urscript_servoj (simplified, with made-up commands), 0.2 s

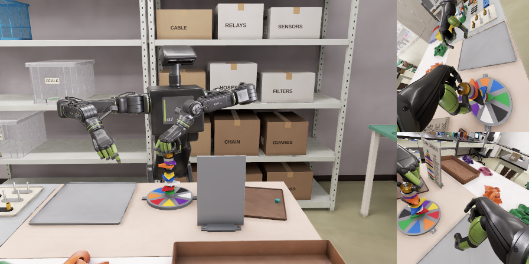R joints 94 84 -89 110 101 -53 21, 453 -321 202, -6 37 -93, 98 17 0, 40, tips 15 9 115, 15 85 116, 6 44 74, -10 40 66, -21 39 60. L joints 104 13 -101 90 104 -45 0, 454 -114 195, 0 0 -100, -26 97 0, 21, tips 17 -22 107, 17 -72 108, 6 -44 69, -10 -40 61, -21 -40 55. Torso joints 391. Base. Camera 1701 -311 642, -93 24 -26, 25 97 0
right: servoj([1.6486, 1.4719, -1.5603, 1.9234, 1.7622, -0.9217, 0.3616])
right: rq_move(149)
right: set_thumb([0.015, 0.009, 0.115])
right: set_index([0.015, 0.085, 0.116])
right: set_middle([0.006, 0.044, 0.074])
right: set_ring([-0.010, 0.040, 0.066])
right: set_little([-0.021, 0.039, 0.060])
left: servoj([1.8199, 0.2205, -1.7597, 1.5667, 1.8158, -0.7919, -0.0007])
left: rq_move(200)
left: set_thumb([0.017, -0.022, 0.107])
left: set_index([0.017, -0.072, 0.108])
left: set_middle([0.006, -0.044, 0.069])
left: set_ring([-0.010, -0.040, 0.061])
left: set_little([-0.021, -0.040, 0.055])
set_torso([0.391])
set_base([0.000, 0.000, 0.0000])

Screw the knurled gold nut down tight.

right: servoj([1.6486, 1.4708, -1.5604, 1.9233, 1.7612, -0.9217, 0.3625])
right: set_index([0.014, 0.084, 0.117])
right: set_ring([-0.010, 0.040, 0.065])
left: servoj([1.9530, 0.1893, -1.8923, 1.6778, 1.5804, -0.7209, 0.5800])
left: set_thumb([0.017, -0.023, 0.107])
left: set_middle([0.006, -0.043, 0.074])
left: set_ring([-0.010, -0.040, 0.064])
left: set_little([-0.021, -0.039, 0.057])
set_base([0.000, 0.000, 0.0003])
